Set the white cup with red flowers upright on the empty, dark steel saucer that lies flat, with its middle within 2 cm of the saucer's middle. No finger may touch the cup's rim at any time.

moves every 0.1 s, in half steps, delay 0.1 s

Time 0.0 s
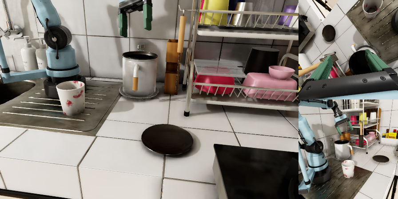C524 R486518424505591458421529554094

hold
R489508495499502504500
R475520485498506508500
R457534474496512514500
R442544468497516520500
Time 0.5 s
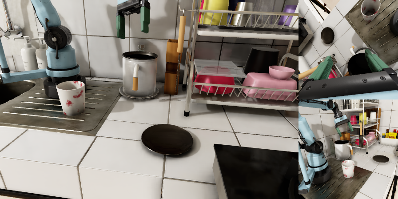C524 R481521421499590457422526557094

R429550462496520524500
R422556458497522526500
R420558458497522526500
R420560458498522524500
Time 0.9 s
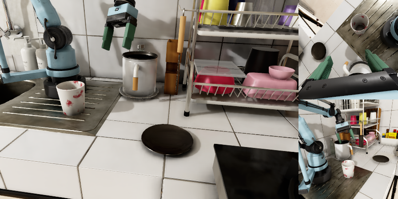C524 R466533413477587457428514567094

R422562460500522525500
R425566461502522525500
R438562469500520523500
R454554477500516516500
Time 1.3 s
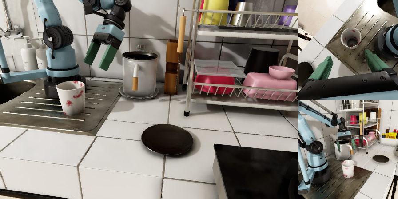C524 R451546405457582462437503578094

R473536486501510511500
hold
R498504499499502502500
hold
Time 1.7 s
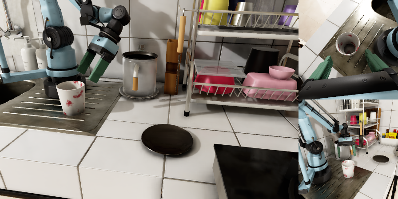C524 R448550403451580465441500581094

hold
R494520490500506500500
R485544479500512500500
R476564475500518500500
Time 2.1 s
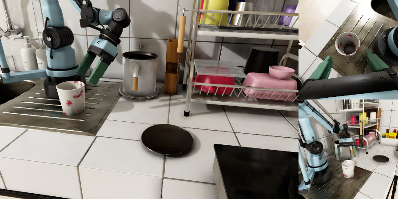C524 R446555401450580466444500583094

R469570477501520498500
R465566482501518498500
R467556485500514500500
R476540489
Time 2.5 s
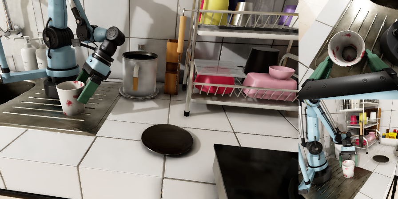C524 R440568397446580473455500589094

R483526493
R490512497
hold
hold
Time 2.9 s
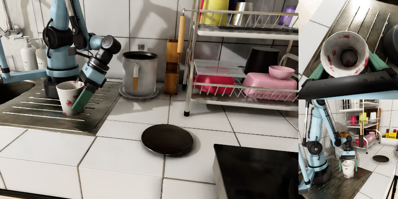C524 R437571396446580473456500590094

R501500498500500500476
hold
hold
hold
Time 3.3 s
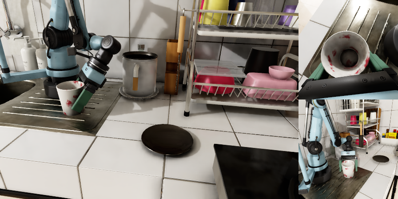C524 R437571396446580473456500590094

hold
hold
hold
hold
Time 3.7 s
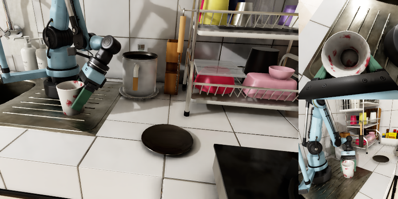C524 R437571396446580473456500590075

hold
hold
R502482501
R502460501
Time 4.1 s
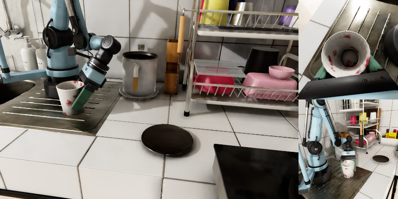C524 R438570396446580473456500590075

R502436499
R505420497
R505420495
R507432496
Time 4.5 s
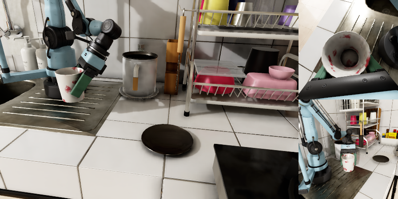C524 R438556396446580474456500590075

R505454495
hold
hold
hold
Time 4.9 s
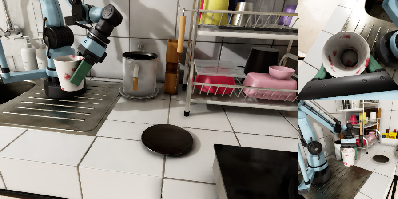C524 R439550395446580473456500590075

R512500493500492500500
R523498485500482500500
R537498477500472500500
R545498471500464500500
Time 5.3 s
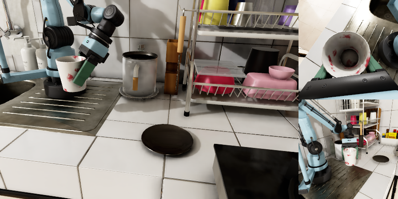C524 R443550393449580468446500584075

R552500468500460500500
R552500468498460499500
R554498469498462499500
R554498469500462500500
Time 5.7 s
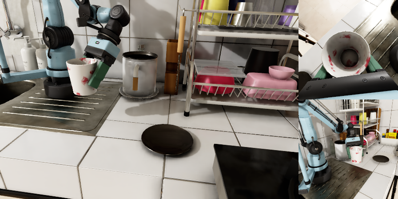C524 R454550386460580455425500567075

R554500469500460500500
R553500471500460500500
R556500469500460500500
R556500469500460500500
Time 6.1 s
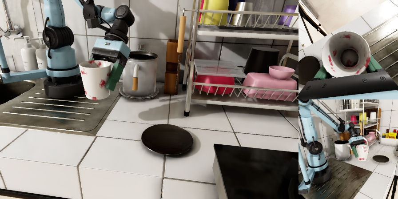C524 R465550380474580446410500543075

R553500471500460500500
R555500473499462498500
R555500471499462498500
R555502471500460500500
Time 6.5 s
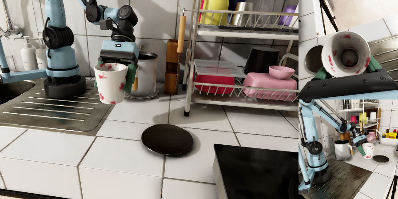C524 R476550374490580441402500518075

R555504473500460500500
R556504476500460500500
R557506474498460499500
R555506473498462499500
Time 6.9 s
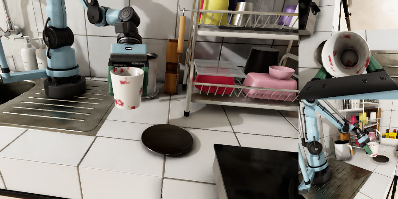C524 R487551369506580440401500489075

R554508475500462500500
R554510477500460500500
R553512479500460500500
R551512479500462500500
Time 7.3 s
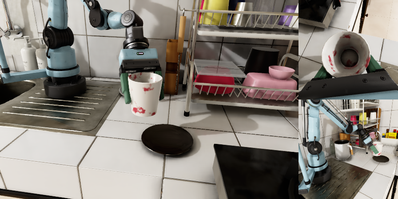C524 R498553364522580444407500463075

R551514479500462500500
R549516480501462498500
R542516484501466498500
R530514489498474499500
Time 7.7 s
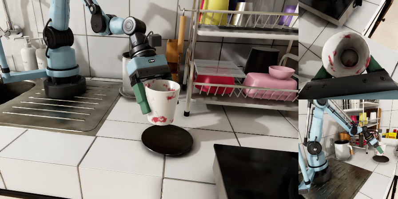C524 R508557360536580452420501440075

R516508496498486499500
hold
R500500500
hold
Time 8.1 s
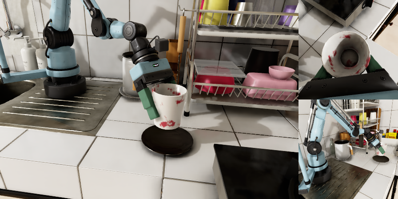C524 R510558359540579454424500435075

hold
R498514499
R498530499
R498546499
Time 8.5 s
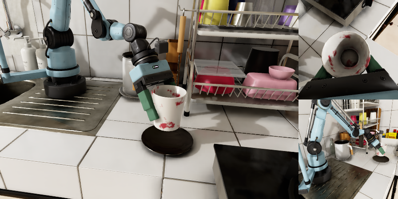C524 R510561359539579454424500435075

R498554499
R500544500
R500530500
R499516502
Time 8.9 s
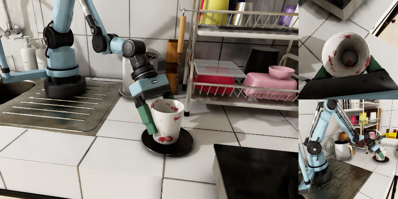C524 R510570359539579454424500435075

R499510502
hold
hold
R500500500
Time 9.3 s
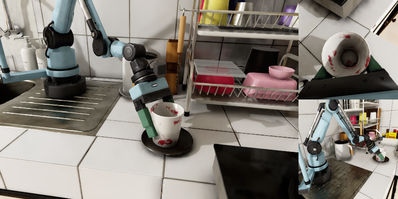C524 R510571359539579453424500435075

hold
hold
R500500500502500501518
hold
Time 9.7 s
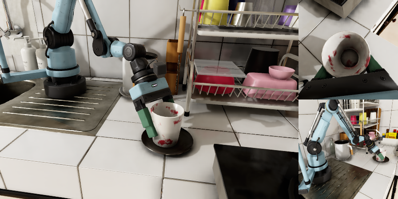C524 R510571359539579454424500435075

hold
hold
hold
hold
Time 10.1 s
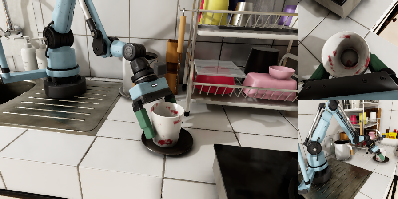C524 R510571359539580454424500435093

R497492503
R489476511
R482456522
R475436533
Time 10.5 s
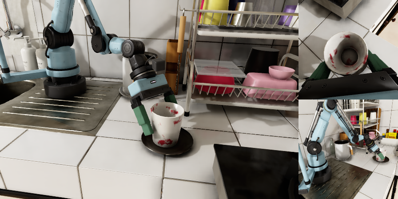C524 R508566361539580454424500435093

R470420535
R467410537
R471412532
R479424525
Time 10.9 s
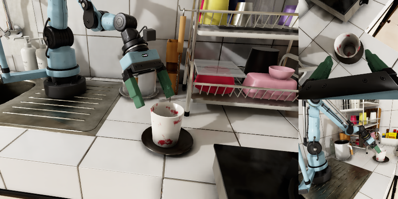C524 R502549368539580454424500435093

R488446515
R494474507
hold
hold
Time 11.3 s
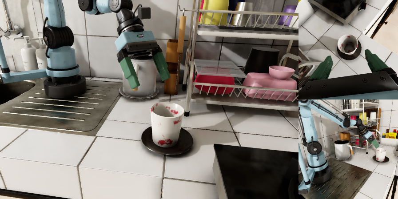C524 R500542371539580454424500435093

hold
hold
hold
hold
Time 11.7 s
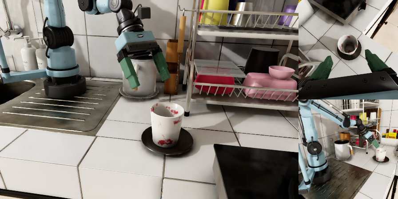C524 R500542370539580454424500435093

hold
hold
hold
hold
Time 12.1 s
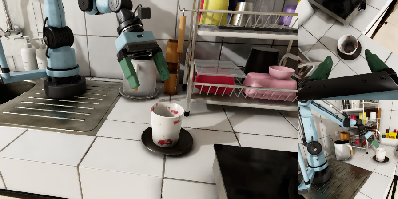C524 R500542370539580454424500435093

done
